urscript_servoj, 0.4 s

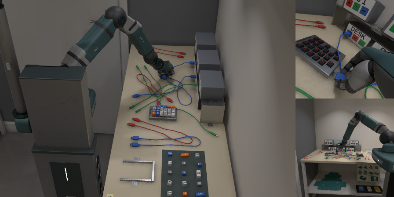R joints 45 49 101 -10 28, 522 -424 15, 29 12 -95, 38 -92 0, 9, tips 16 29 125, 15 62 126, 7 44 74. Torso joints 665. Base. Camera -1252 -421 1184, 80 4 -60, 5 -100 0
servoj([0.7892, 0.8479, 1.7636, -0.1819, 0.4969])
rq_move(231)
set_thumb([0.016, 0.029, 0.125])
set_index([0.015, 0.062, 0.126])
set_middle([0.007, 0.044, 0.074])
set_torso([0.665])
set_base([0.000, 0.000, 0.0000])

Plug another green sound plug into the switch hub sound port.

servoj([0.7888, 0.8498, 1.7639, -0.1797, 0.4967])
rq_move(255)
set_thumb([0.018, 0.054, 0.116])
set_index([0.020, 0.038, 0.116])
set_middle([0.007, 0.044, 0.070])
set_base([0.000, 0.000, -0.0001])
